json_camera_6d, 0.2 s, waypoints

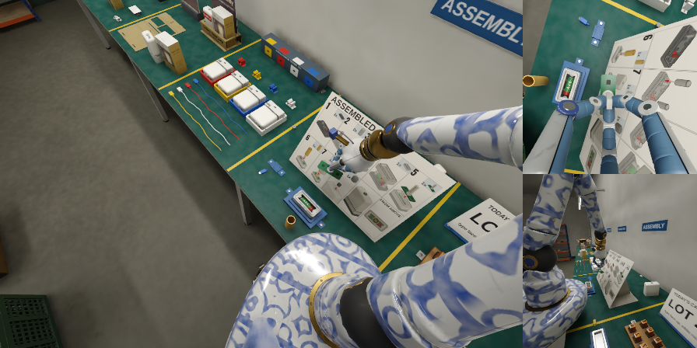R 230 -30 703, -22 19 96, 87 -40 28, 5, tips 0 -12 145, 9 4 145, -8 3 144. Base. Camera 788, 0 -47 -88
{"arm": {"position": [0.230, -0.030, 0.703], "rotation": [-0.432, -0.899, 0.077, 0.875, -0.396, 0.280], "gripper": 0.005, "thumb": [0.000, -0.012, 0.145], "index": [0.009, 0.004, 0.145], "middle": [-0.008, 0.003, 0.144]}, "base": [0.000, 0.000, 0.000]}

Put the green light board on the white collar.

{"arm": {"position": [0.221, -0.004, 0.722], "rotation": [-0.432, -0.898, 0.085, 0.875, -0.394, 0.283], "gripper": 0.000, "thumb": [0.000, 0.000, 0.139], "index": [0.004, -0.005, 0.141], "middle": [-0.003, -0.001, 0.141]}, "base": [0.000, 0.000, 0.000]}
